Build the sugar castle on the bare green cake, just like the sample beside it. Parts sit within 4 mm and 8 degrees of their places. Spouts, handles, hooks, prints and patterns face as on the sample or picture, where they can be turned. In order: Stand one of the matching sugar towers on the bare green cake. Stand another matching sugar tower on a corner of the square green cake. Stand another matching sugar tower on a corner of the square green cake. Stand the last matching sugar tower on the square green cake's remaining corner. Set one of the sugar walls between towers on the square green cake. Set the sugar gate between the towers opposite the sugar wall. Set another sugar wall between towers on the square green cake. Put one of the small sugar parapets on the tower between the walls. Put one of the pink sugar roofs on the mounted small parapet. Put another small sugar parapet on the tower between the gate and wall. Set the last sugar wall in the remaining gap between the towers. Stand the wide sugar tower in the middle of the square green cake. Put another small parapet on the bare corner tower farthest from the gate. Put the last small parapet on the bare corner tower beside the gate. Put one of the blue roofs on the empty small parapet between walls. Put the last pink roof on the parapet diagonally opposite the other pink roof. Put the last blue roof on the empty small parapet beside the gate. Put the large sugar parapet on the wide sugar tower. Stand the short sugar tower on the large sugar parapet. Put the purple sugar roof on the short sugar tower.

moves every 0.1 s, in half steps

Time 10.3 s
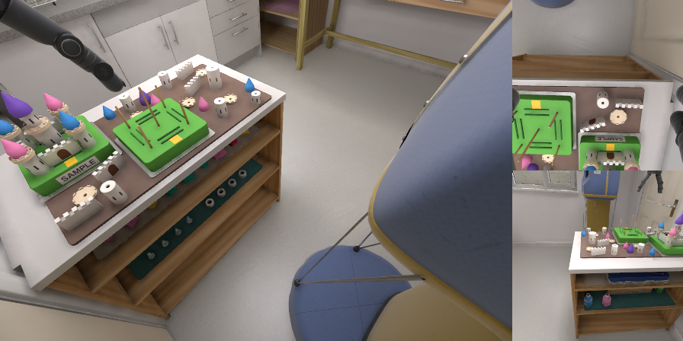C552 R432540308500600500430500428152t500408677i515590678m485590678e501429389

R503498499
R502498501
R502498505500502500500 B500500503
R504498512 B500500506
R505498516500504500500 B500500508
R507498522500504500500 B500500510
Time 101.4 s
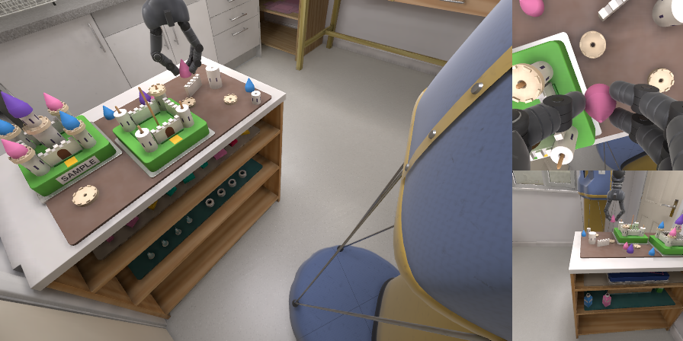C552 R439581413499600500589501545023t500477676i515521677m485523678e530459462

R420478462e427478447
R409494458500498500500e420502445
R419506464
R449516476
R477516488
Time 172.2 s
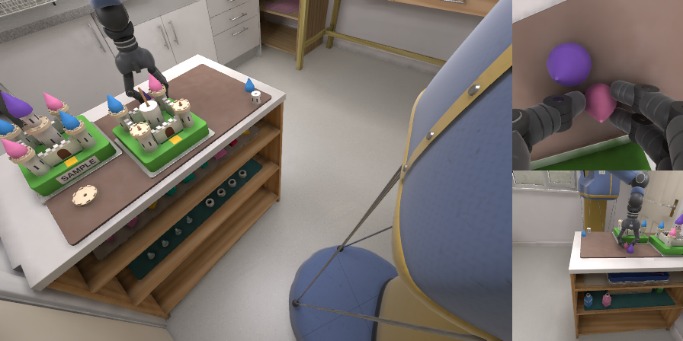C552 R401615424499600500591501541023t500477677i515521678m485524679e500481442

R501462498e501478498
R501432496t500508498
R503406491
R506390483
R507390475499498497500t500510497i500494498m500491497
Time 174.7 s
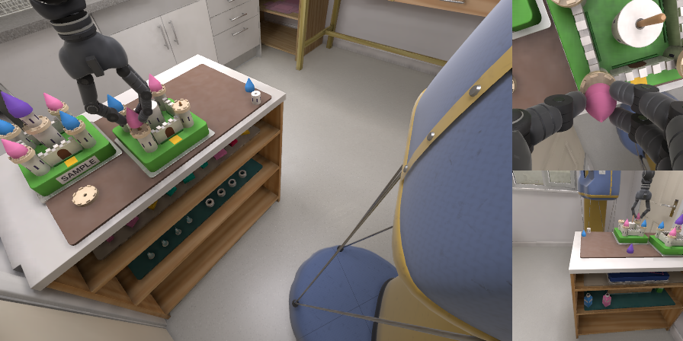C552 R420581358499600500589501546022t500477677i515521678m485524679e494454429

hold
R501500498499500497500
R501506498
R499510497499500497500
R501512498
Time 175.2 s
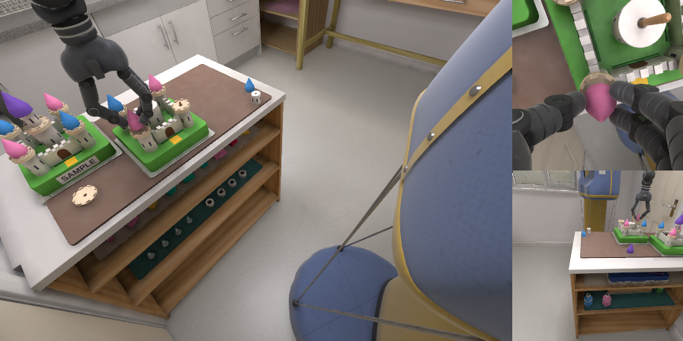C552 R420583358501600499589500546022t500477677i515521678m485524679e493455428

R501514498
R501514496
hold
hold
hold
R501498498t500505498i500497499m500495498
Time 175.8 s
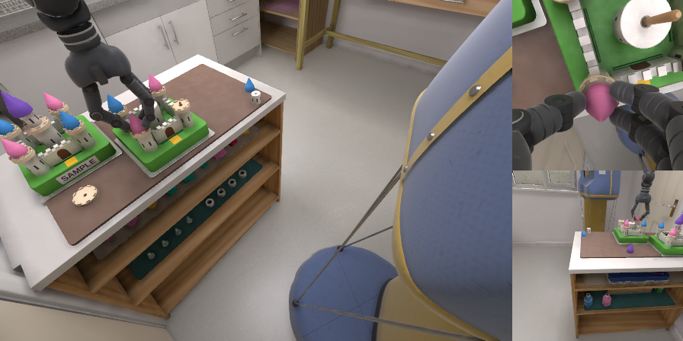C552 R420586358501600499589500546022t500477677i515521678m485524679e492457428

Rt500500499i500499500m500499500
Rt500498500i500502500m500502500
Rt500498500i500503500m500503500
Rt500497500i500504500m500504500
Rt500492500i500508500m500507500
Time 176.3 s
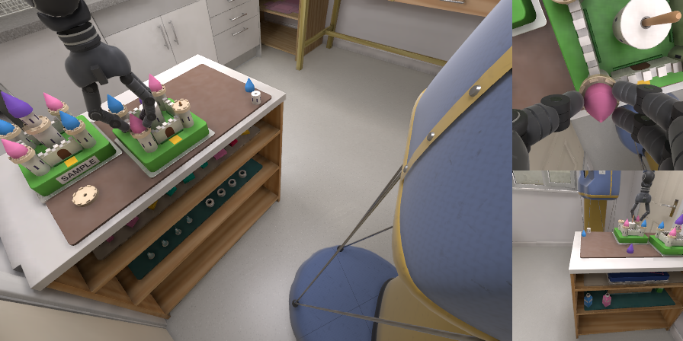C552 R420586358501600499589500546030t500473677i515525678m485527679e492457428

Ri500506500m500504499
Rt500496499
hold
hold
R501488496
R501472496
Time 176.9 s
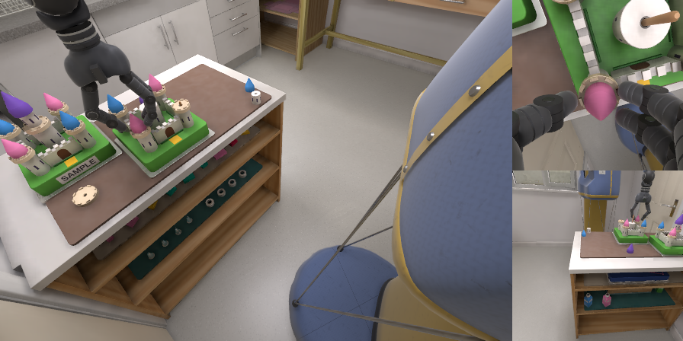C552 R420585358501600499589500546039t500468676i515530678m485530678e493457428

R504448501
R507426505e518452502
R522428522e532452517
R542448549
R561474574
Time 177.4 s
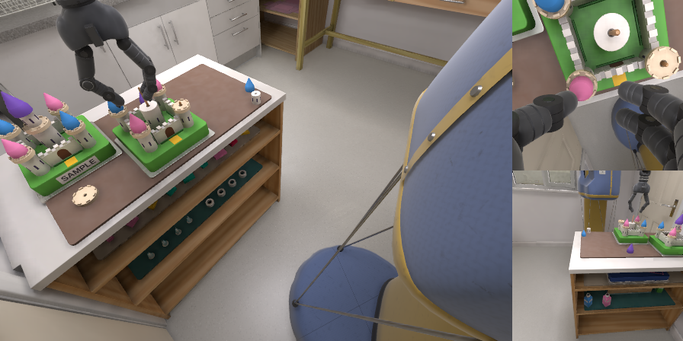C552 R426570366501600499589500546039t500468676i515530678m485530678e500447433

R570490586
R574498587
R574498585e581498566
R574496585502500501500e586496564
R574496585e587500560
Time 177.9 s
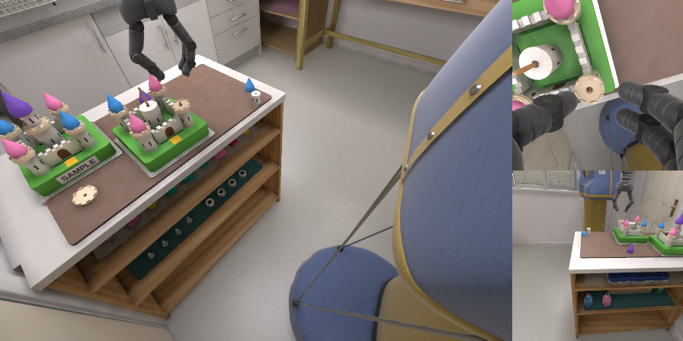C552 R445570390500600499589501546039t500468676i515530678m485530678e522445452

R574498587e592506559
R576498587e595508556
R576498587e596510552
R574500587e596512548
R572504586e600516547
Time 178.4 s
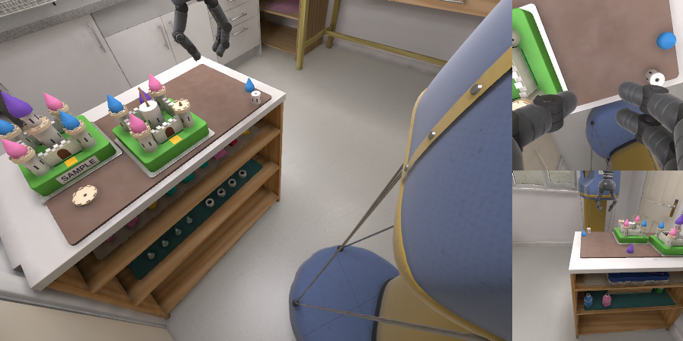C552 R464570414500600499589501546039t500468676i515530678m485530678e548447467

R572510584e598522542
R571524582e593528538
R568538579e586536534
R560556572502500501500e574544530
R551574560e557550524
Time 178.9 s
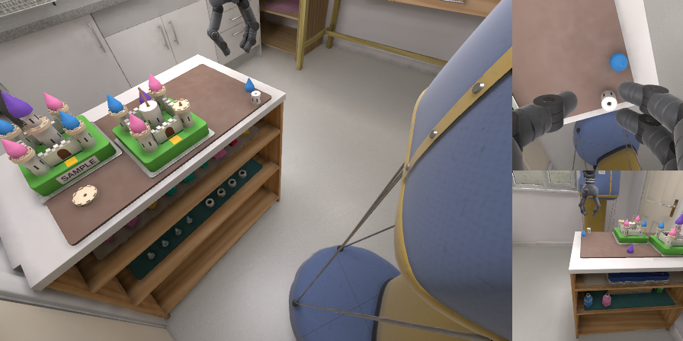C552 R481581435499600499589501546039t500468676i515530678m485530678e572454477

R541588546e536554519
R530598529e514554513
R516586514e504556512
R509564505e504562512
R504534501e506546508
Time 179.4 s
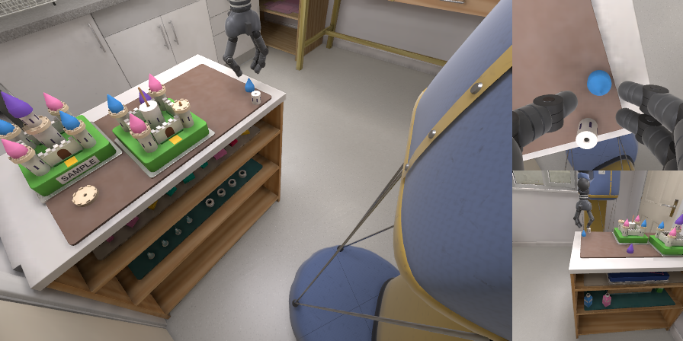C552 R486602441500600499589500546039t500468676i515530678m485530678e576468481

Re505524504
R499498496
R499496496
hold
hold
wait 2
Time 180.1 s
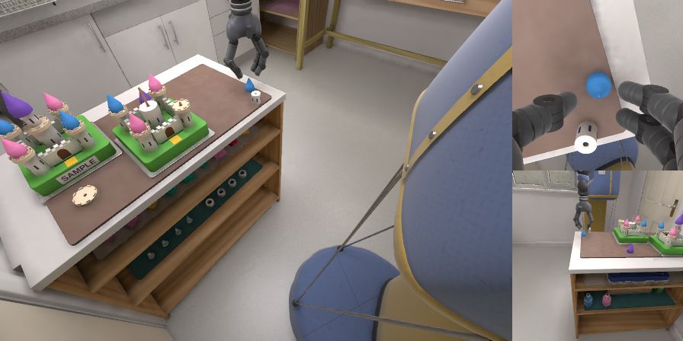C552 R486603441499600499589501546039t500468676i515530678m485530678e576471481

R499496497
hold
hold
hold
R501506496
R501514498
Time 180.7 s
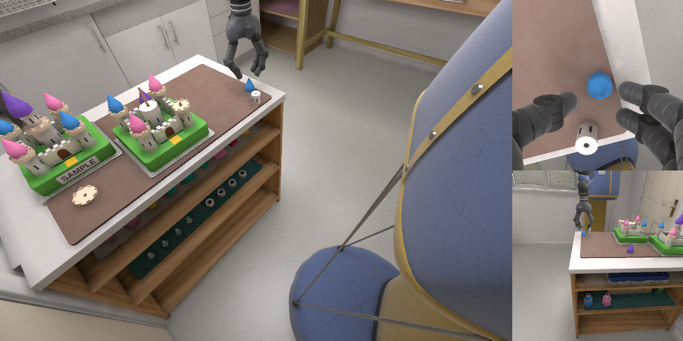C552 R486604441499600499589501546039t500468676i515530678m485530678e576471481

R501530498
R501540498502498501500e500540506
R503542499e501552504
R503534499e501544503
R501524496e503524503
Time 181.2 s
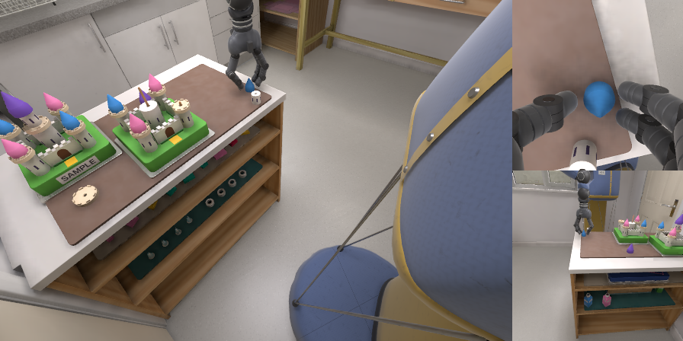C552 R486614442500600500589500547039t500468676i515530678m485530678e574480482

R501510496
R501504496
R501502498
hold
hold
Rt500503500i500496500m500496500
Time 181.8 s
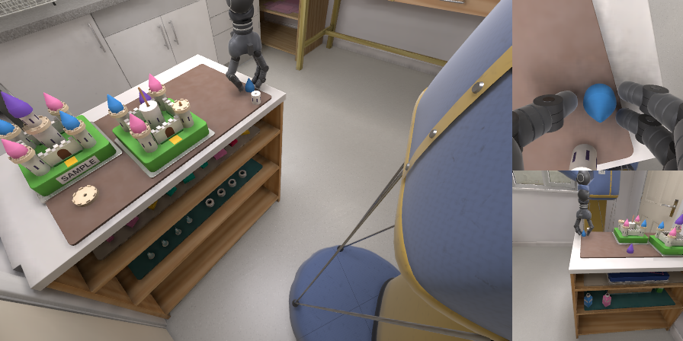C552 R486616442499600500589501546039t500468676i515530678m485530678e574480482

Rt500504500m500495500
Rt500504500i500496500m500495500
Rt500504500i500496500m500495500
Rt500504500i500496500m500495500
Rt500504500i500496500m500495500
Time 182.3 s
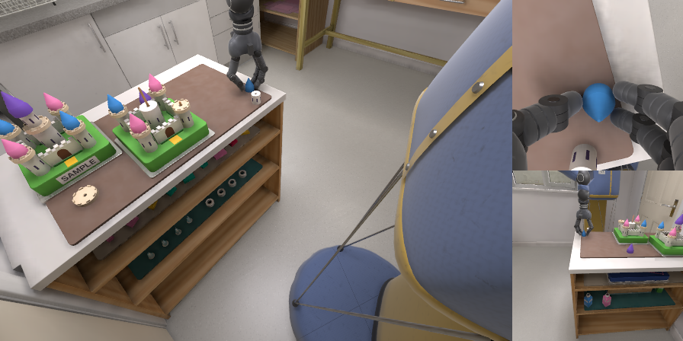C552 R486616441499600500589501546028t500474676i515524678m485524678e574480482

Rt500499500i500496500m500500499
Ri500496500m500500499
Ri500496500
Rt500502500i500500499m500499500
Rt500506498i500499499m500497499
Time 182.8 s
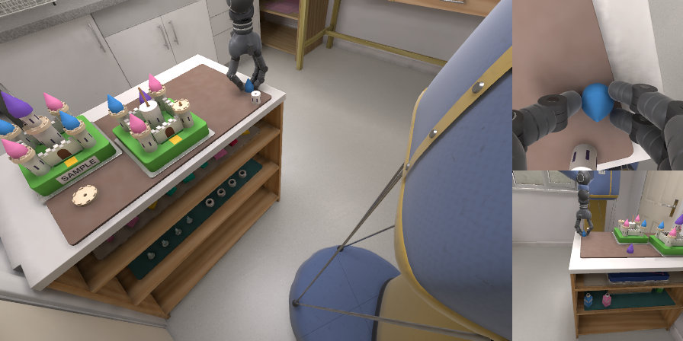C552 R486616442499600500589501546027t500472676i515520678m485524678e574480482

Rt500506499
R501494496i500497500
R501482496i500496499m500496499
R501464496t500505498i500495499m500495499
R498434493
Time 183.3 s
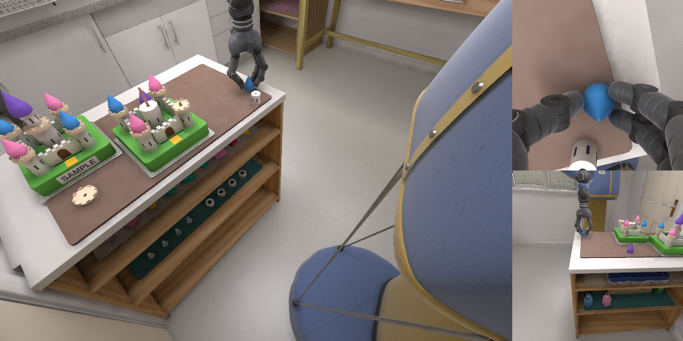C552 R486613441499600500589501546024t500475676i515520678m485523677e575479482

R493408489t500506498m500495499
R484396478t500507498i500495498m500494498e501456496
R474398466t500508498i500494498m500493498e486454493
R463410449t500509497e460454486
R455424436m500493498e443458482
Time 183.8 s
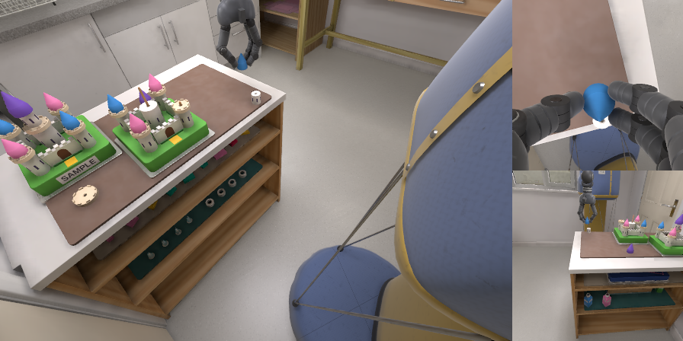C552 R481589435498600500589501546023t500475676i515520678m485522677e573468480

R446438424i500494498e426460476
R440452418m500492498e412444466
R437470413e406450461
R435478412500502500500e407470462
R434490409e406490461
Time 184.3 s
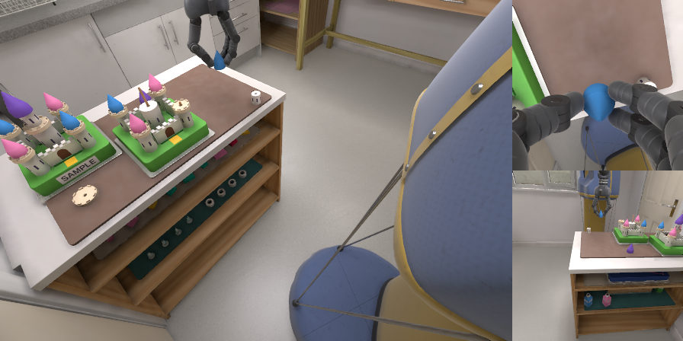C552 R465578414499600501589500546023t500475676i515520678m485522678e550456471

R434496409e405494457
R434498409
R436498410
R438502411
R441506418e421510452
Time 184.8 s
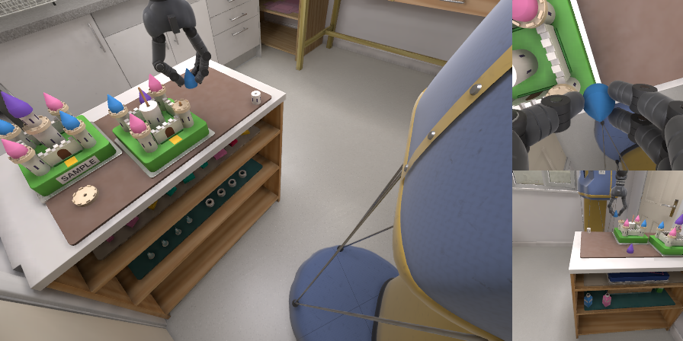C552 R448578391500600500589500546023t500475676i515520678m485522678e525455457

R458512439e441514463
R474514464e467514480
R491510484e487512494
hold
hold
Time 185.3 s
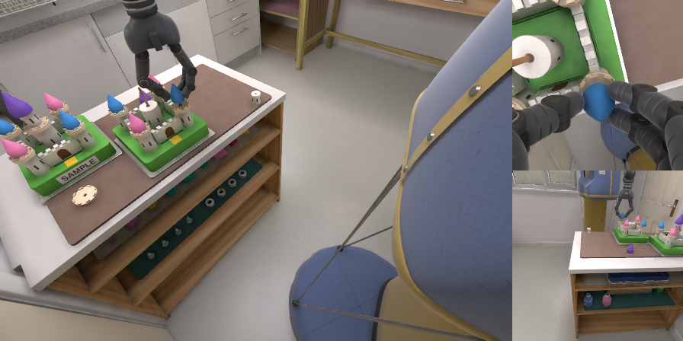C552 R442582382500600500589500546023t500475676i515519678m485522678e516457451

hold
R501502496501500498500
R501506496503500497500
R501510496
R501512496
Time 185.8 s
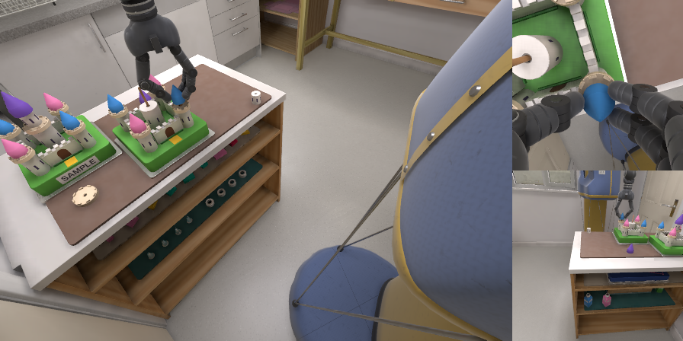C552 R442583382501600501589499546023t500475676i515519678m485522678e514457450

R501514498
R501512498
R501508496
hold
hold
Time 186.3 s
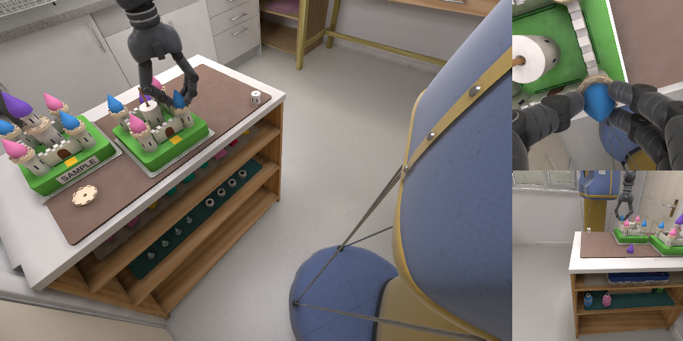C552 R442586382501600501589499546023t500475676i515519677m485522678e514459450

Rt500506498i500495498m500494498
Rt500502500i500498500m500498500
Rt500499500i500501500m500501500
Rt500498500i500502500m500502500
Rt500497500i500504500m500504500
Rt500496500i500505500m500505500
Rt500488500i500515500m500512500
